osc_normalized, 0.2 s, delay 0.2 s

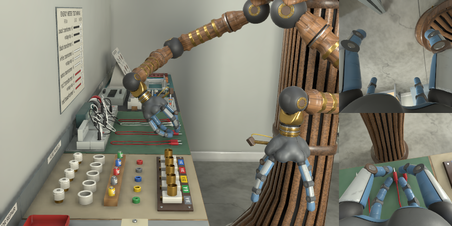R 475 21 57, -66 10 -75, 63 62 -47, 31, tips 0 -25 179, 25 0 179, 0 26 179, -25 0 179. L 158 598 51, 0 0 -100, 45 -89 0, 195, tips 0 110 179, 110 0 179, 0 -110 179, -110 0 179. Base. Camera 550 1700 576, -3 -97 -25, -100 3 3

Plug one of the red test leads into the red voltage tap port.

[-0.005, 0.001, -0.062, 0.000, 0.004, -0.001, 0.69, 0.000, 0.013, 0.000, 0.000, 0.000, 0.000, 0.000, -0.011, -0.001, 0.010, 0.000, -0.001, 0.000, 0.000, 0.000, 0.000, 0.000, 0.000, -1.00, 0.000, 0.000, 0.000, 0.000, 0.000, 0.000, 0.000, 0.000, 0.000, 0.000, 0.000, 0.000, 0.000, 0.000, 0.000]
